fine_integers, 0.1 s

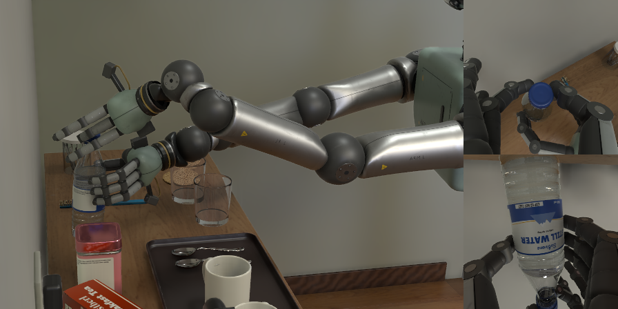R 890 205 113, 87 46 -19, -47 88 -1, 52, tips 0 -37 145, 23 32 147, 0 33 147, -23 33 146. L 892 204 215, 75 -38 -55, -45 -89 -1, 18, tips 0 20 143, 23 -79 145, 0 -16 144, -23 -78 145. Camera 771 1621 700, -10 -93 -35, -99 10 3
88977,20526,11295,-4371,17166,3520,5198,0,-3716,14463,2303,3206,14659,0,3252,14688,-2303,3306,14639,89154,20393,21502,25182,-6059,13596,1773,0,1954,14310,2303,-7864,14489,0,-1589,14444,-2303,-7796,14508

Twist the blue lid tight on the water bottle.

89126,20265,11234,-4310,17195,3633,3728,0,-1713,14110,2303,2013,14348,0,1946,14399,-2303,2010,14400,89017,20516,21576,25013,-6354,13494,0,0,-1011,12747,2303,-7936,14485,0,2477,12002,-2303,-7787,14515
